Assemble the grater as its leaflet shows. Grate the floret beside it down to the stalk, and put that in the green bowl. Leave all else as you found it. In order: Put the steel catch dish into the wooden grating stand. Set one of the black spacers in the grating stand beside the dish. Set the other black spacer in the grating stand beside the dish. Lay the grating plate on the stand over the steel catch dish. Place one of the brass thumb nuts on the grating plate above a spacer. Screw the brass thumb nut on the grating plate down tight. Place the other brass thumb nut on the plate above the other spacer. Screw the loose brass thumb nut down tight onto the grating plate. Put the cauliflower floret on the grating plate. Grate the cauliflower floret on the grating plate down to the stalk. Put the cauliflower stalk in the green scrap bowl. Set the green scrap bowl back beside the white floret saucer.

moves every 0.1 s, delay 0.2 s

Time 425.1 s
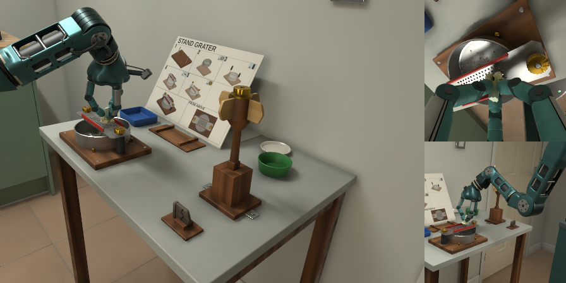C525 R437579443486598515471510405008t500488651i509505651m489506651e389545382

R489509511t499514492i490493494m514483489
R484508516t499514492i490493494m514483488
R482503519t499514492i490493494m514483488
R479503521t499516491i488492492m517482486
R479503521t499518489i485490490m520481483
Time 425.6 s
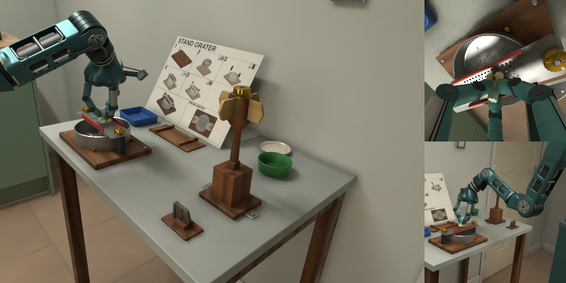C525 R432580449486598515471511405008t500488651i509505650m489506651e386545384

R481501519t499521487i482488488m523479480
R486498515t499522486i481488487m524479479
R499500502t499522486i480487486m525478478
R513502487t499517490i486491491m518481484
R521504476t499514492i489492493m516482487
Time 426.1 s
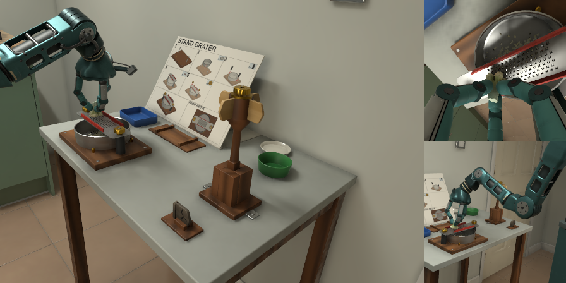C525 R425580456486598515471510405007t500488651i509505650m489506651e384545386

R523501474t499516491i489492493m516482486
R523497476t499516491i488492493m516482486
R520495480t499517490i487491491m518482485
R508501492t499519489i484489489m520481483
R495508505t499520487i482488487m522479481
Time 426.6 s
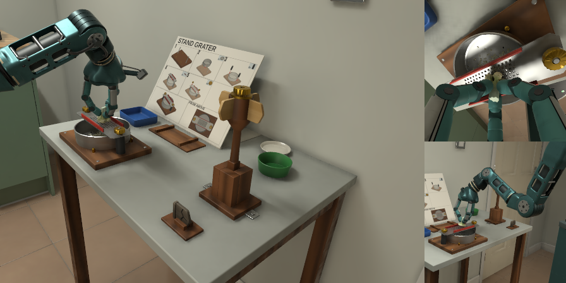C525 R436579445486598516471511405007t500488651i509505650m489506651e388545383

R485507516t499515491i488492492m516483487
R481502519t499514492i489492493m516483487
R478503521t499518490i486490491m519481484
R479503522t499521487i483489488m522479481
R481500520t499523486i480487486m525478478
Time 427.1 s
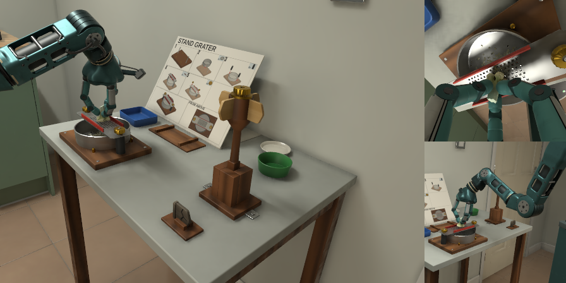C525 R431580450486598515471511405007t500488651i509505649m489506651e386545384

R486498515t499523485i480487486m525478478
R498501502t499522486i480487487m525478478
R512503487t499517491i487491492m518481485
R521504477t499515491i488492493m517482486
R524501475t499516491i488492493m517482486
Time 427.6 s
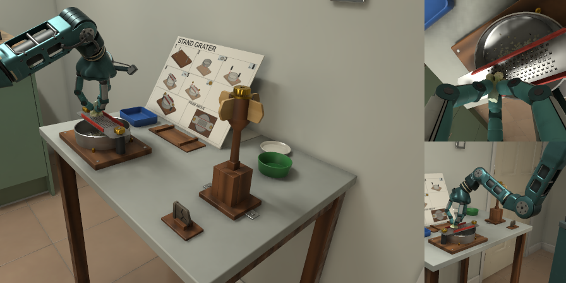C525 R427581454486598515471510405007t500488651i509505650m489506651e385545385

R524497475t499517490i487491491m518481485
R520494479t499516491i488492492m516482487
R508500492t499516491i488492492m516482487
R494507506t499515491i488492492m516483487
R484507516t499515491i488492492m516483487
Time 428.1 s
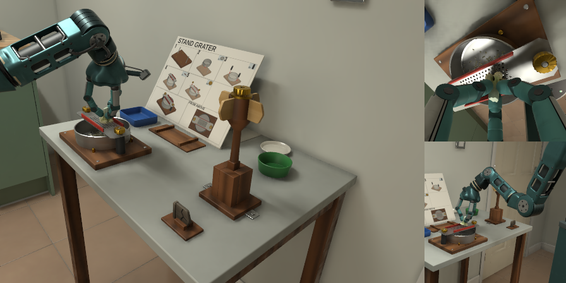C525 R437579444486598515471511405007t500488651i509505650m489506651e388545382

R481503520t499515492i489492493m515483488
R479504522t499518489i485490491m519481484
R480502522t499517490i486491491m518482485
R481499519t499519489i485490491m520481484
R485497515t499521487i482489488m522479481
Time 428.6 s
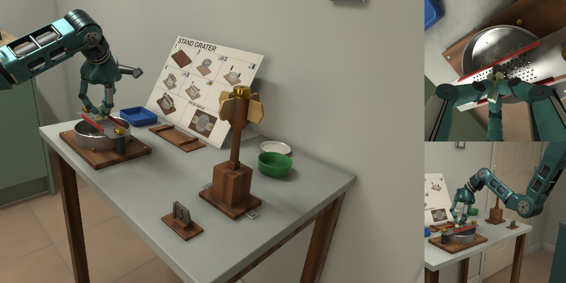C525 R429580453486598515471511405007t500488651i509505649m489506651e385545385

R498500502t499523485i480487485m525478478
R513504487t499521487i482489488m522479481
R521506476t499520488i481488487m523479480
R524502475t499519488i482489488m522479481
R524497475t499516491i486491491m517482486
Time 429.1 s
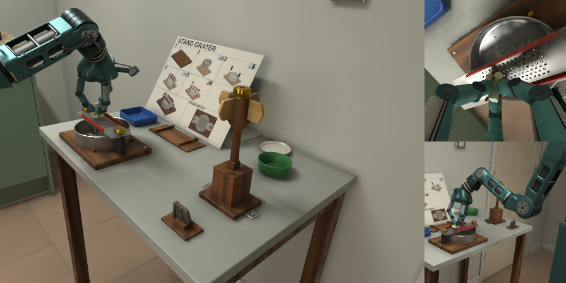C525 R428581453486598515471510405007t500488650i509505650m489506651e385545385

R521496478t499517490i483489488m519481484
R509501492t499521487i480488486m523479480
R495506506t499516491i487491491m517482486
R484507516t499515492i488492492m516482487
R481503519t499515492i488492492m516482487
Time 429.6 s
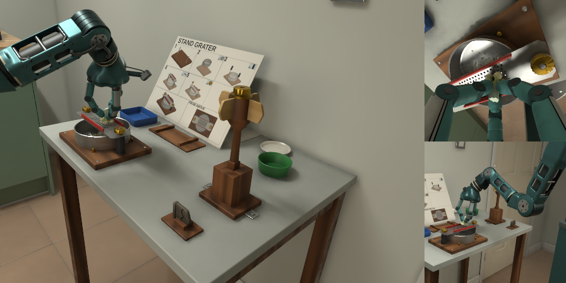C525 R436580445485598515471511405007t500488650i509505650m489506651e388545382

R479503521t499518489i485490490m519481484
R479502521t499521487i482489488m522480481
R481498520t499523486i480487486m524478479
R485495515t499523485i480487486m525478478
R498499502t499523485i480487486m525478478
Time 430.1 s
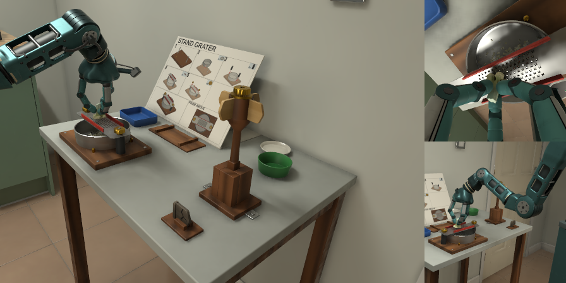C525 R427580455486598515471510405007t500488651i509505649m489506651e385545385

R513504487t499520488i483489488m522480481
R522506477t499518490i484490490m520480483
R524501475t499516491i488492493m517482486
R523497475t499517490i486491491m518481485
R521495477t499519489i483489488m521480483
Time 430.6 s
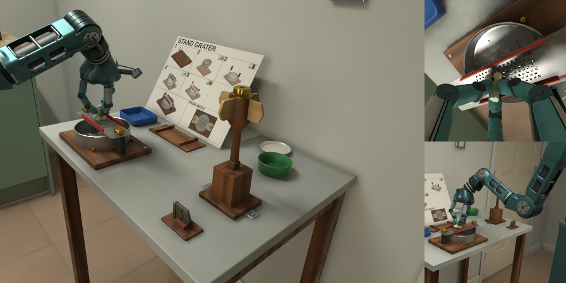C525 R430581451485598515471511405007t500488651i509505650m489506651e385545384

R514496485t499521487i480487485m523479480
Rt499519489i483489489m520481483
Rt499515491i488492492m516483487
Rt499515491i488492492m516483487
Rt499515491i488492492m516483487
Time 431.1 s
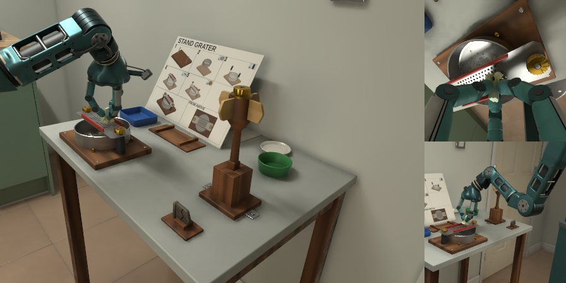C525 R438579443485598515471510405007t500488651i509505650m489506651e389545382

Rt499515491i488492492m516482487
R498503503t499516491i487491492m516482487
R493507508t499516492i487491492m517482487
R486509514t499516492i487491492m517482487
R482505518t499516492i487491492m516482487
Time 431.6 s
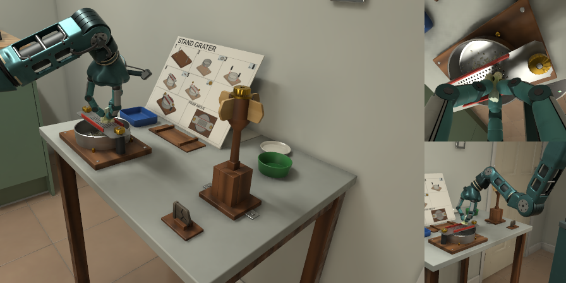C525 R437580444486598515471510405007t500488651i509505650m489506651e389545382

R480503520t499516490i487491491m517482486
R479503522t499518489i486491491m518481485
R481500521t499517490i485490490m519481484
R483496518t499519488i483489489m521480482
R492497508t499520487i483489488m522480481
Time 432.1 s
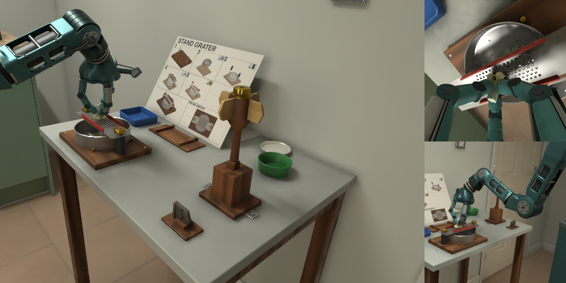C525 R427580454486598515471510405007t500488651i509505649m489506651e385545385

R507502493t499520487i483489488m522480481
R518506481t499519489i482489488m522480481
R524505474t499519488i481488486m522480481
R525500474t499521486i479487484m524479479
R524494476t499516491i485491491m518482486
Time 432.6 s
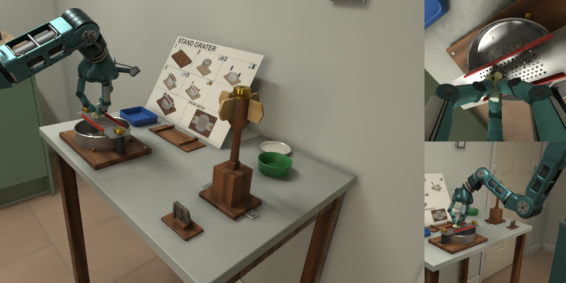C525 R430581450485598515471510405007t500488651i509505650m489506651e386545384

R514497485t499513493i487492492m515483488
R501504499t499515492i487491492m517482487
R488508512t499515491i487491491m517482486
R483505519t499515492i487491492m516483487
R480502520t499516491i486491491m517482486
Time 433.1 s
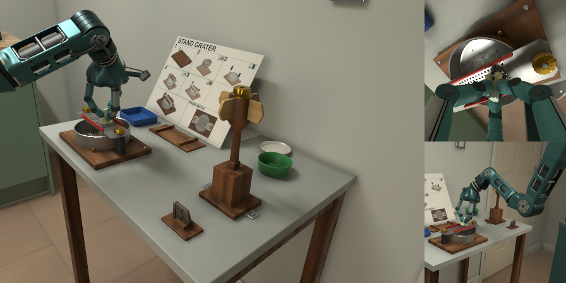C525 R435581446486598515471511405007t500488651i509505650m489506651e387545383

R479503521t499519488i484490489m520481483
R479500521t499521487i481488488m522480481
R481496519t499522486i480488487m523479480
R492494509t499520488i482489488m521480482
R507501493t499521487i481488486m523479480
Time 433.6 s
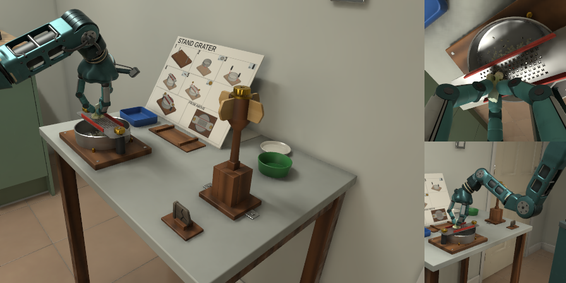C525 R426581455486598515471510405007t500488651i509505650m489506651e385545385

R518506480t499522486i480487485m524479479
R524505474t499518489i482488487m520481483
R525500475t499517490i483489488m519481484
R524494476t499515492i487491492m515483489
R515497485t499515491i487491491m516483487
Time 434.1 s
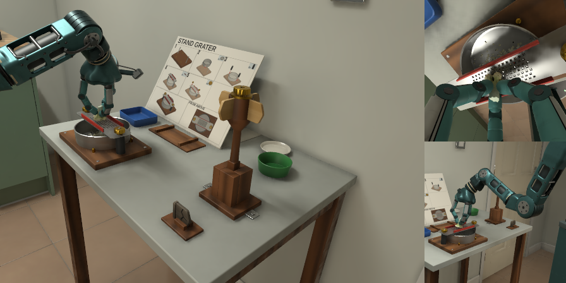C525 R433580448485598515471510405007t500488651i509505650m489506651e387545383

R501504499t499515492i487491492m516483487
R488508512t499515492i487491492m516483487
R482505518t499515492i487492492m516483487
R480503520t499516491i486491491m517482486
R478503522t499518489i484490490m519481484
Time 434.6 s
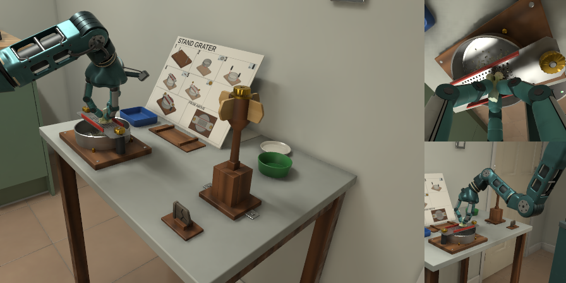C525 R434581447486598515471511405007t500487651i509505650m489506651e387545383

R479500521t499521487i482489488m521480482
R481496519t499522486i481488487m523480481
R491496510t499522486i481488486m523479480
R507501494t499519489i483489489m520481483
R518504481t499516491i487492492m516483487
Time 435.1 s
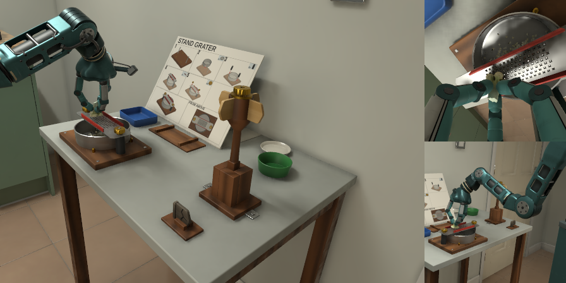C525 R425580456486598514471510405007t500488651i509505650m489506651e384545386

R523504475t499516491i487491492m516483487
R524499475t499516491i487491492m516483487
R523494476t499516491i487491492m516483487
R515497484t499518490i483489489m519482485
R501505499t499519489i481488487m521480483
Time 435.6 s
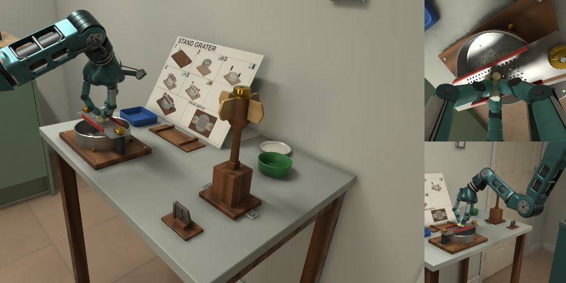C525 R434580447485598516471511405008t500488651i510506651m489506651e387545383

R488508512t499518489i483489488m519481484
R482505519t499514492i488492492m515483488
R479503520t499515491i488492492m516483487
R478503522t499518489i485490490m519481484
R480500521t499517490i486491491m517482486
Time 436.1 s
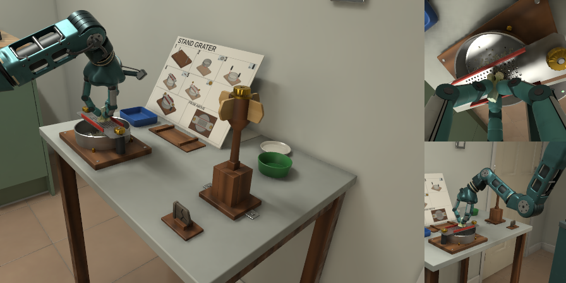C525 R432581449486598515471510405007t500488651i509505650m489506651e387545383

R483496518t499519489i483489489m520481483
R492498508t499521487i480488487m523479480
R507502494t499522486i479487485m525479479
R518506481t499522486i479487485m524479479
R524506475t499520487i479487484m523480480
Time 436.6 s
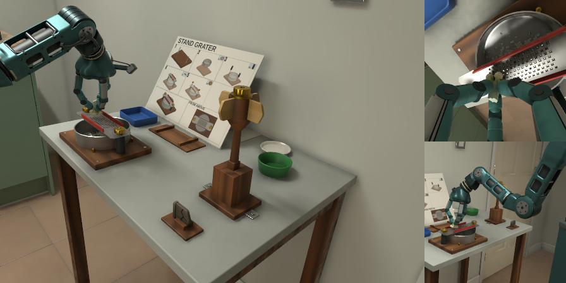C525 R425579456486598515471510405007t500488651i509505650m489506651e384545386

R525501475t499518489i481488486m520481483
R524495476t499514492i486491490m516483488
R518494481t499517490i483489488m518482485
R509495490t499517490i484490489m519482485
Rt499515492i487491491m516483487
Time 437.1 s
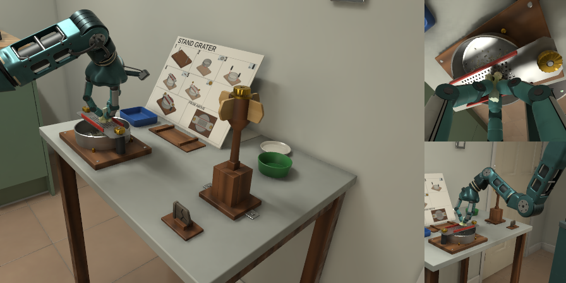C525 R436580445485598515471510405007t500488650i509505650m489506651e388545383

Rt499515492i487491491m516483487
Rt499515492i487491491m516483487
R497503504t499515492m516483488
R492508509t499515492i487491492m516483488
R486509514t499515492i487492492m515483488
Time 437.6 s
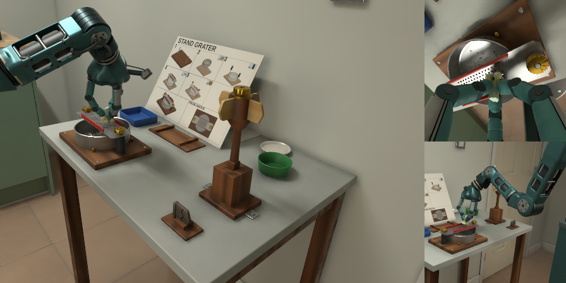C525 R438579443486598515471510405007t500488651i509505650m489506651e389545382

R483505518t499514492i488492492m515483488
R480503520t499515491i487491491m516483487
R479503521t499517490i485490490m518482485
R479500520t499520488i482489488m521480482
R482495519t499522486i479487485m524479479
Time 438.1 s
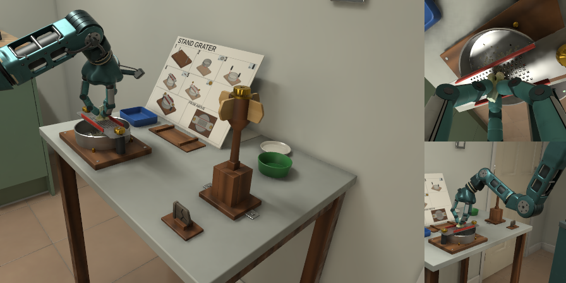C525 R429581452486598515471510405007t500488651i509505649m489506651e385545385

R493495509t499522486i479487485m524479479
R507501493t499522486i479487485m524479479
R518506480t499520488i482488487m522480481
R524506474t499520488i478487484m523480480
R525501474t499520488i478486483m524479479
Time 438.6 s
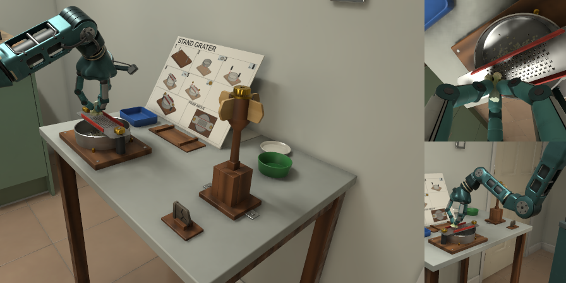C525 R427580455486598515471511405007t500488650i510505650m489506651e385545386

R524494476t499515492i484490490m517482486
R515497485t499516491i484490489m518482486
R500504499t499516491i485490490m518482486
R488507512t499515491i487491491m516483487
R482505518t499514492m516483487
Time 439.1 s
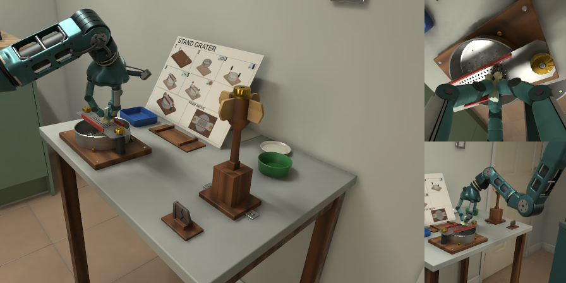C525 R437580444486598515471511405007t500488651i509505650m489506651e388545382

R480502520t499516491i486491491m517483486
R479503521t499519489i483489489m520481483
R480500521t499521487i480488486m523480480
R483495519t499520488i481488488m522480482
R492496509t499521487i480488486m523480480
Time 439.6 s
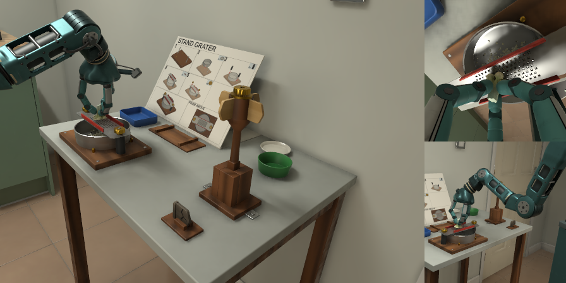C525 R428581453486598515471510405007t500488651i509505649m489506651e385545384

R507501493t499522486i479487485m524479479
R518505480t499522486i479487485m524479479
R524506474t499520488i479487485m523480481
R525499476t499518489i482488487m521481483
R523494477t499514492i487491492m516483487
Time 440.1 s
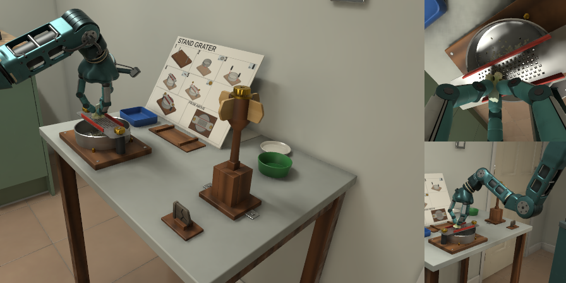C525 R429581452486598515471510405007t500488651i509505650m489506651e385545385

R515497485t499515491i485490490m516483487
R501505499t499518490i482489488m520481484
R489507512t499517490i484490489m519482485
R482505518t499515492i487491491m516483487
R479503520t499516491i486491491m517482486
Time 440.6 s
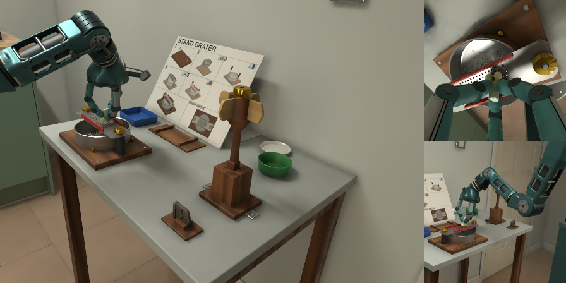C525 R435581446486598515471511405007t500488651i509505650m489506651e388545383

R478503521t499519489i483489489m521481483
R481499520t499518490i484490490m519482484
R483496518t499519489i483489489m521481483
R492497509t499521487i480488486m523479480
R506502494t499522486i479487484m525479478
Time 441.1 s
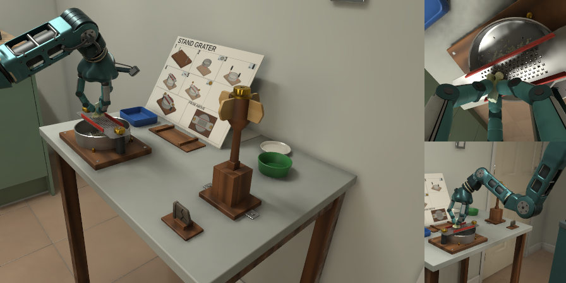C525 R426580455486598515471510405007t500488651i509505649m489506651e385545385

R518506481t499522486i479487485m524479479
R524506474t499520488i479487485m523480481
R526502473t499520488i478486483m524480480
R524494476t499515492i484490489m518483486
R515496485t499514492i485490490m516483487
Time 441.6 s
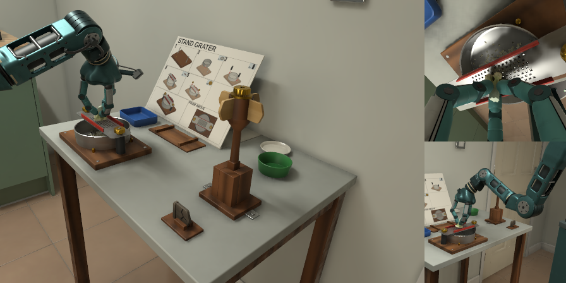C525 R431581449485598515471511405007t500488650i509505650m489506651e386545384

R500504499t499516491i485490490m517483486
R488507512t499515492i487491491m516483487
R482505518t499515492i487491491m516483487
R480502520t499516491i486491490m517483486
R479503522t499518489i483489489m520481484
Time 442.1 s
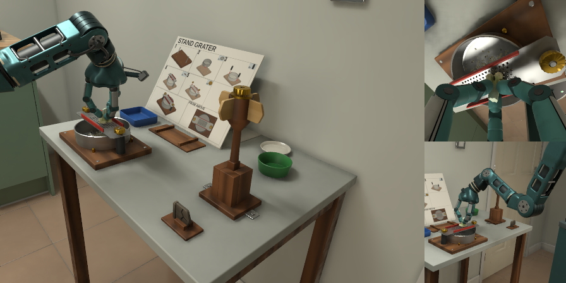C525 R434581447486598515471510405007t500488651i509505650m489506651e387545383

R480502521t499521487i480488486m523480480
R482498519t499522486i479487485m525479478
R492498509t499522486i479487485m525479478
R507502494t499520488i481488487m522480481
R518505481t499515492i487491493m517483487
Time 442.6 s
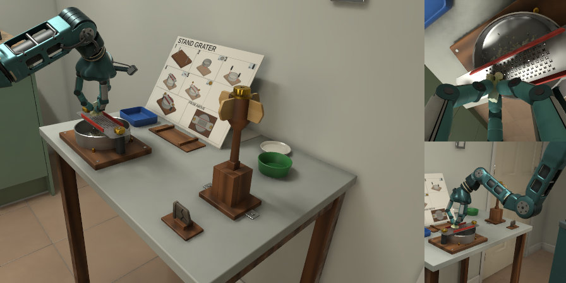C525 R425580456486598515471510405007t500488651i509505649m489506651e384545386

R523503475t499515491i487491492m517483486
R524498475t499515492i486491492m517483487
R523495475t499517490i483489488m519482484
R518496481t499519489i480488486m522481482
R509497491t499518490i482489488m520482484
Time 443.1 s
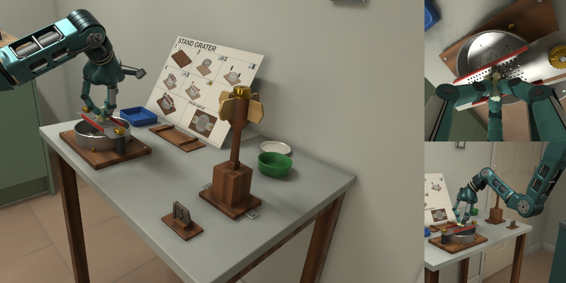C525 R435580446485598515471511405007t500488651i509505651m489506651e388545383

Rt499514493i487492492m515484488
Rt499514493i487492492m515484488
Rt499514492i488492492m515484488
Rt499514492i488492492m514484489
R500500500500499500500t499513493i489493493m514485490
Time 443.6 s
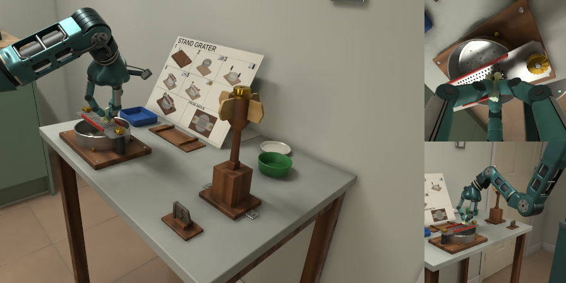C525 R437579443486598515471510405008t500488651i509505650m489506651e389545382

R499499502499495499500t499513493i489493493m513485490
R496498505497490497500t499513493i489493493m513485489
R492497510495482495500t499512493i490493493m513485489
R488497513494474493500t499512494i490493494m513485490
R487497515493469492500t499512493i490493493m513485490
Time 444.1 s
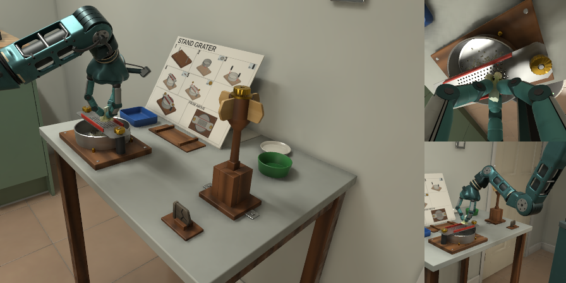C525 R436579444487599511481508402008t500488651i509505650m489506652e390544383

R486497515492468492500t499513493i489493493m513485489
R486499515491467492500t499513493i489493493m513485490
R485501515492467492500t499513493i489493493m514485489
R485502515492468493500t499513493i489493493m514485489
R486503514492471494500t499513493i489493493m514485489
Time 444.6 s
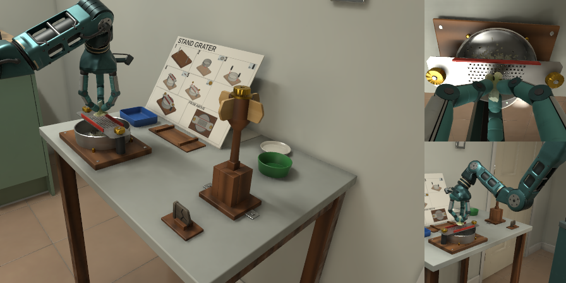C525 R430578451500600494535494407008t500488651i510506650m489506652e392541393

R490503511493478495500t499513493i488493493m514485489
R494502507495486497500t499513493m514485490
R497501503498493499500t499513493m514485490
Rt499513493m514485490
Rt499512493i489493493m514485489
